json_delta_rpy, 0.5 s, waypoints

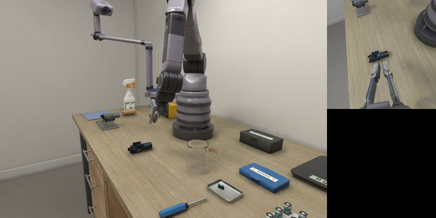R 296 -110 153, -51 -44 -74, -66 75 2, 6. Camera 988 112 371, -94 -25 -24, -26 97 0

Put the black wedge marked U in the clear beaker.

{"arm": {"position": {"x": -10.5, "y": -40.4, "z": -79.4}, "rotation": {"roll": -0.6, "pitch": 4.4, "yaw": 2.6}, "grip": 0.09}}
